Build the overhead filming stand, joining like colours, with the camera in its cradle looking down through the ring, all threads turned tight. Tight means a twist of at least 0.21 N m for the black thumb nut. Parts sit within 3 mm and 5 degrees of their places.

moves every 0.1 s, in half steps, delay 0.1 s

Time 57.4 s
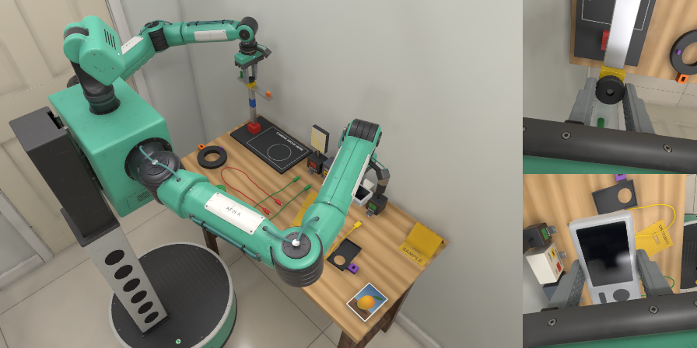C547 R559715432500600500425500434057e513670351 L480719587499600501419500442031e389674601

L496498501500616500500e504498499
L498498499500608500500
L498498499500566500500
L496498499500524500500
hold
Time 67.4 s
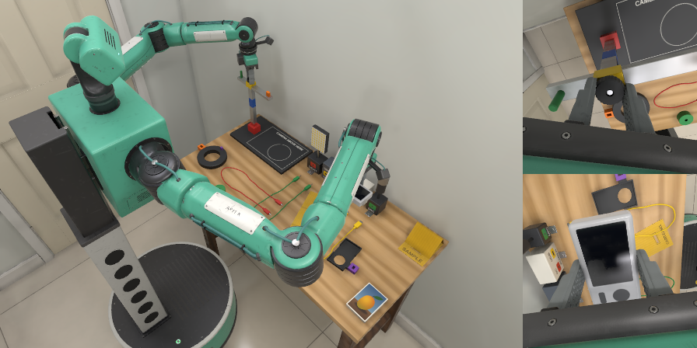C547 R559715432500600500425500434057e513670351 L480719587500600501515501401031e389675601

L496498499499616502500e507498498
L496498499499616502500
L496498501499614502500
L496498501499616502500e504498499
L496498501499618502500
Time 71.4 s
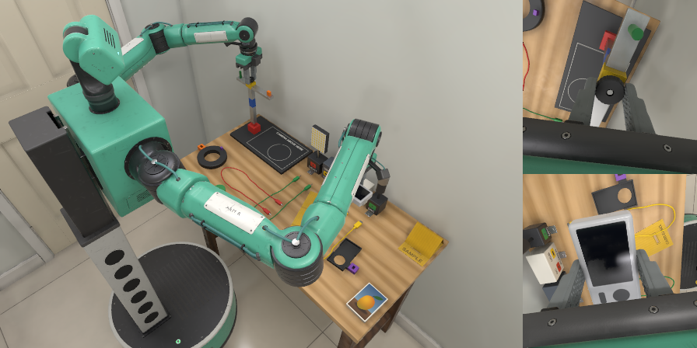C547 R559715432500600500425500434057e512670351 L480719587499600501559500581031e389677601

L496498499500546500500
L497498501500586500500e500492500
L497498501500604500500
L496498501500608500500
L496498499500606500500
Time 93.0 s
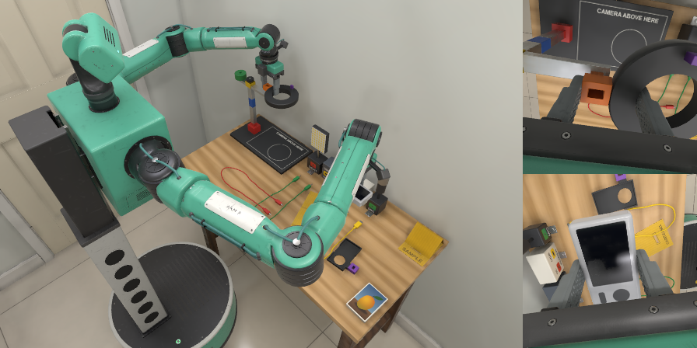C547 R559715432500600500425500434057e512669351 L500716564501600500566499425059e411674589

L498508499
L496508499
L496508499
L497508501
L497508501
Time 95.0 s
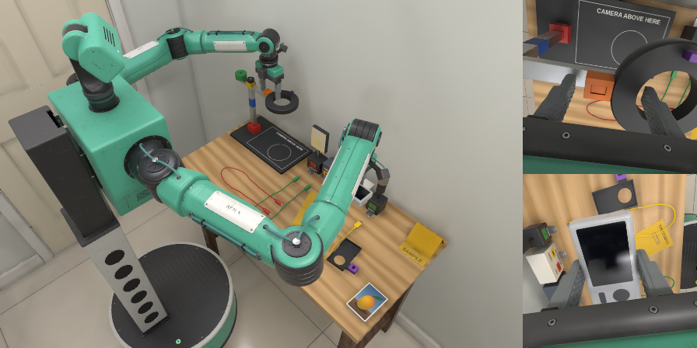C547 R559715433500600500425500434057e512669351 L500718564501600499567499426076e411677589

L483444430
L479468401e521486484
L478494385e529498479
L485524384e536512471
L495546392
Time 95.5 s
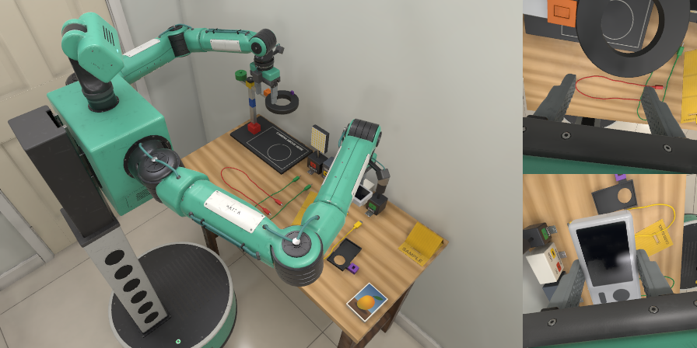C547 R559715432500600500425500434057e512669351 L496710540502600500567499426076e415672586

L506566407
L515586418
L522596427
L525598432
L524596434e533548450
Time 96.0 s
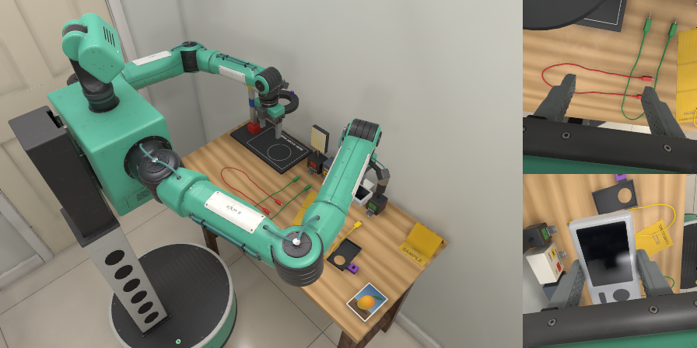C547 R559715432500600500425500434057e513669351 L501732517501600499567499426076e426683575

L523594438e532546448
L519574449e525538454
L511554464
L504526482
L500508494
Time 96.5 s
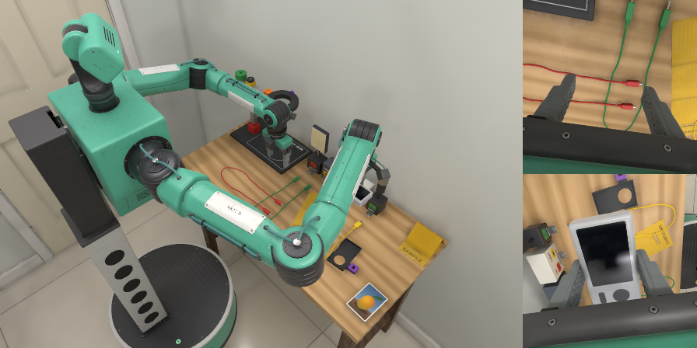C547 R559715432500600500425500434057e513669351 L506753503501600499567499425076e434694563

hold
hold
hold
B500496499
B501487498
B502477496
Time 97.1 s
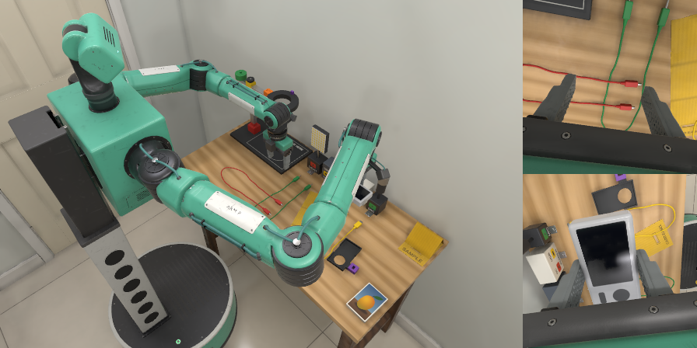C547 R559715432500600500425500434057e513669351 L507754502501600499567499425076e434695562

B503467495
B503459493
B503452492
B503446491
B504442490
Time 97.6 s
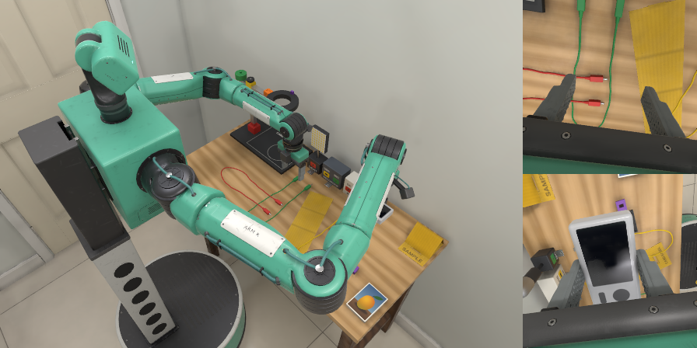C547 R572715414500600500424500435057e524669334 L521754486501600499565499424076e450695546

L496498501 B504439489
B504438489
B504439490
B504441490
B504445490
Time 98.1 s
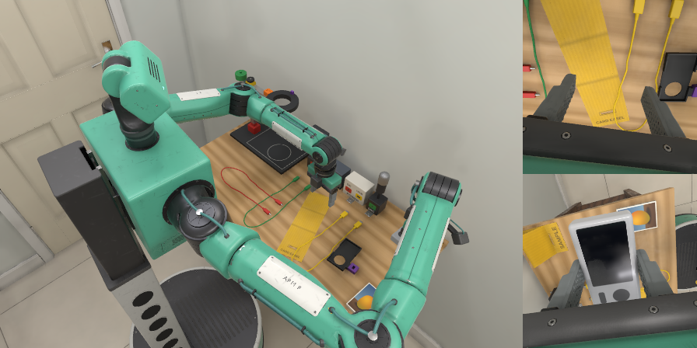C547 R593716382500600500421500438057e542669304 L545754455501600499562499421076e476695520

B504450491
B503457493
B502466494
B502474495
B502484497
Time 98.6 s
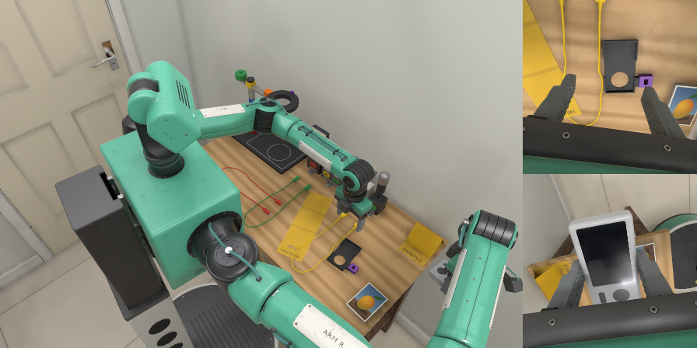C547 R609716357500600500419500441057e555669281 L563754432501600499559499420076e496695498

B501493499
hold
hold
hold
hold
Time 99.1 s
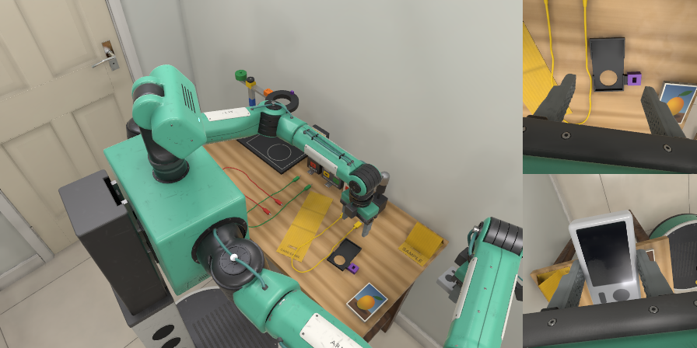C547 R611715354500600500419500441057e557669277 L565753428501600499559499419076e499695495

hold
hold
hold
E502500
E519497
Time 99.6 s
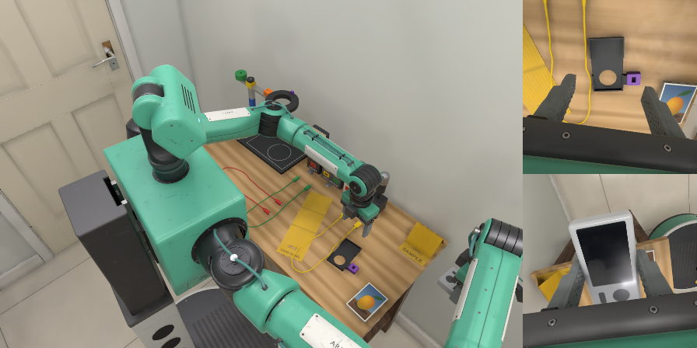C547 R611715353500600500419500441057e557669277 L566754428501600499559499419076e500695494

E548491
E578485
E596482
E594482
E571487
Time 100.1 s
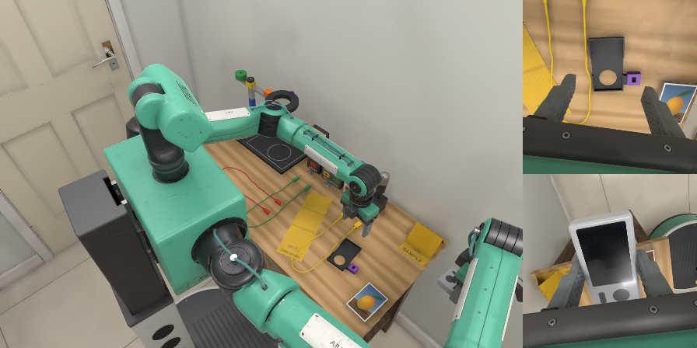C547 R611715353500600500419500441057e557669277 L566754428501600499559499419076e500695494

hold
hold
hold
hold
hold
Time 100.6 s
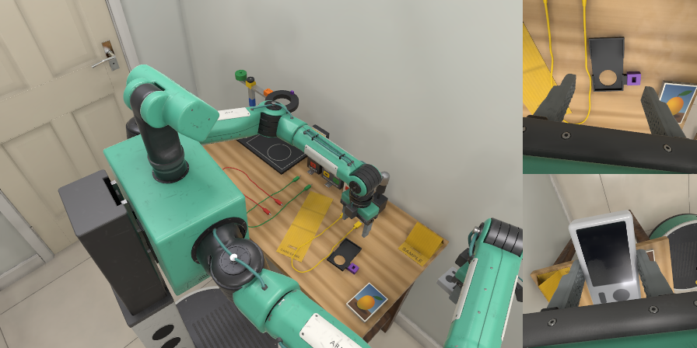C547 R611715353500600500419500441057e557669277 L566754428501600499559499419076e500695494

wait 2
L497508492500516500497
L497518483500536500492
L498526476501550499500
L498530473501558499494
L497534472500562500500
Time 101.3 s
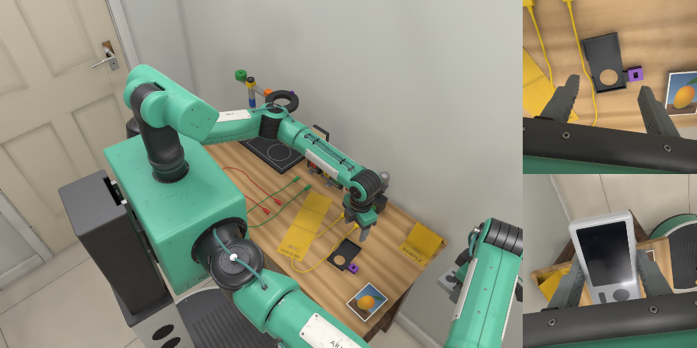C547 R611715353500600500419500441057e557669277 L566757425501600499539499408068e501696492

L497534472500562500495e512506470
L497532472503562500500
L500530472501562499496
L498534470500562500500
L498534470500562500500
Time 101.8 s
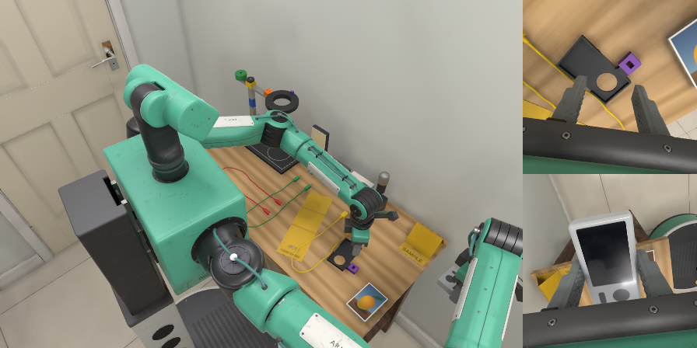C547 R611715353500600500419500441057e557669277 L566767417500600500481500402053e503698485

L497536472500562500500
L498542473501558499500e508512466
L498544484501538499500
L497542492500518500500
L497528500
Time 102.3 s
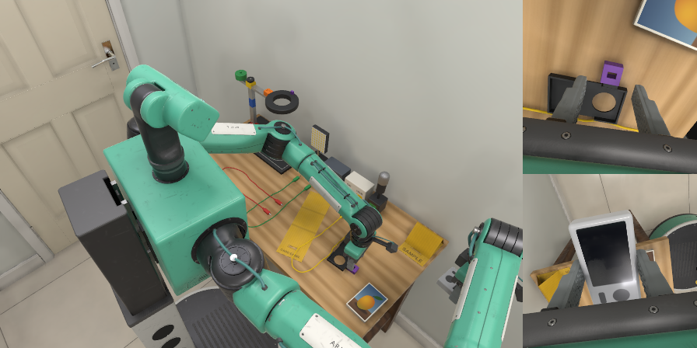C547 R611715353500600500419500441057e557669277 L566778410500600500435500424053e505702477

hold
hold
L497496500
L497498500
L496510499
L496522499
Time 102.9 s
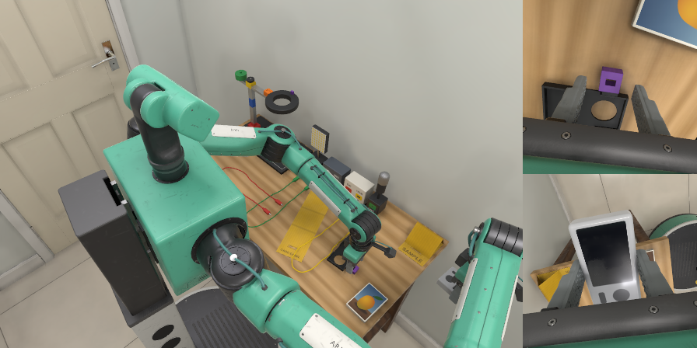C547 R611715353500600500419500441057e557669277 L566782409500600500433500426053e504705476

L497526500
L497526500
L497514500
hold
L497498500
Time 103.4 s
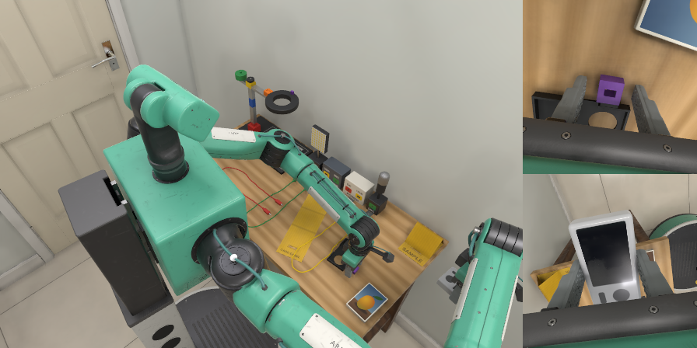C547 R611715353500600500419500441057e557669277 L566789409500600500433500426053e504708474

L497498500501500499460
L497498500501500499460
L497498500500500500460
L496498501500500500469
hold
